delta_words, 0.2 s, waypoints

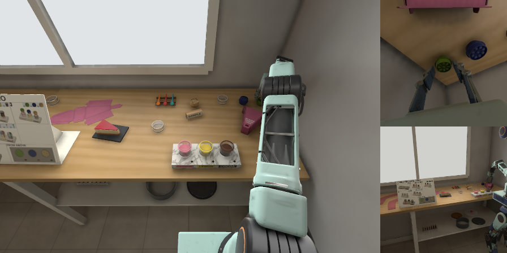R 411 623 784, 11 92 38, -95 -1 31, 56. Base. Camera 1534, 0 74 67, 100 0 0

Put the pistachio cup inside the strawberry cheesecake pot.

R down 6 away 4 tipaway 0
